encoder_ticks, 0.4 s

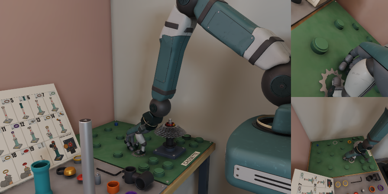R joints 8 45 122 -23 0, 557 -51 -4, 0 0 -100, 99 -13 0, 10, tips 18 29 106, 18 64 107, 6 43 74. Torso joints 646. Base. Camera 4 632 405, 58 -79 -20, -81 -59 -1
2135,2555,3431,1785,2049,10,18,29,106,18,64,107,6,43,74,646,0,0,2048

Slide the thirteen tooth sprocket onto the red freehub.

2134,2563,3427,1782,2049,3,18,34,106,18,60,108,6,43,74,646,0,0,2048
